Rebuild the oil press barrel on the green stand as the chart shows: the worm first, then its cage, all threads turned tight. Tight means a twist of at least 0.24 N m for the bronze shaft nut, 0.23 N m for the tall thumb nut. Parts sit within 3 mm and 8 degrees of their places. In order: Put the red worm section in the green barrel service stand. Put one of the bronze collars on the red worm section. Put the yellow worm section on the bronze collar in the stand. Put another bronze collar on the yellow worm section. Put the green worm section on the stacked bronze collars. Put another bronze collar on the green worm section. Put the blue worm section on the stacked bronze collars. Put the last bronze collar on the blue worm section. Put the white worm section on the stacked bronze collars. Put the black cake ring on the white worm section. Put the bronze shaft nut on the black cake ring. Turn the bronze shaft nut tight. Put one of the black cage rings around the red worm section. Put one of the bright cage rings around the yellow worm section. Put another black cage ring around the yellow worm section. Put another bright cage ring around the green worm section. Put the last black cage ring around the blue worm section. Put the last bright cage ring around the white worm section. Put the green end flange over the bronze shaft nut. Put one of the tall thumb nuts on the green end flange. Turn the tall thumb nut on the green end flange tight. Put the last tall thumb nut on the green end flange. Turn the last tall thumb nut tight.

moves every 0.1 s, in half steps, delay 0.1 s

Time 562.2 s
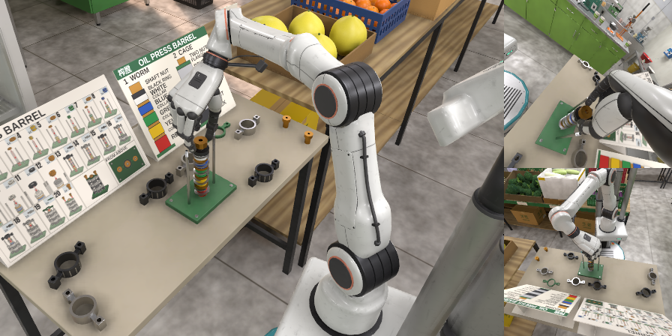C542 R477689481500600500437501422023t522536677i522597678m509562605r486557594l470556584e547612423

R502498499500502500500t500505500i500494500
R502498499500504500500t500504500i500494500
Rt500504499i500494498
R502500499500506500500t501514496i502485495m500500497r500500496l500500497
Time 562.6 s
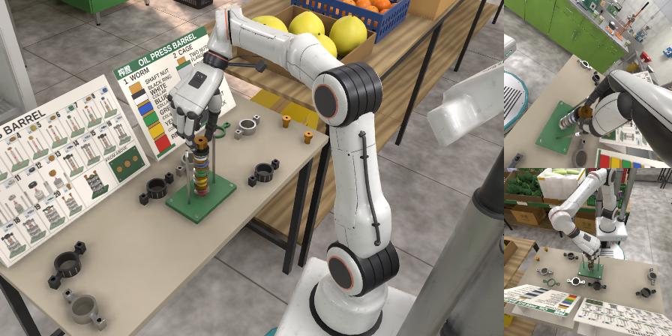C542 R477689481500600500435500424016t521540677i522592679m509562605r486557594l470556584e548612422

R502500499500520500500t502524493i504476492m500499495l501500496
R502498499501538502500t502526492i504474491m500500495r500500496
R502498499501556502500t504527492i504473491m500500495r500500496l501501496
R502498499501570502500m500500495r500500496
